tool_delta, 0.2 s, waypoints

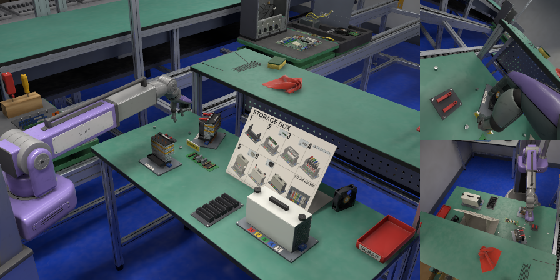R -139 1013 1886, -2 100 -2, 50 3 87, 26, tips 15 15 122, 16 77 123, 6 36 87, -8 32 78, -18 32 71. Base. Camera 1165, 0 52 86, 100 0 0

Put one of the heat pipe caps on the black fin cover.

R505548515498499489490t500506500i499490500m500500499r500500500l500501500
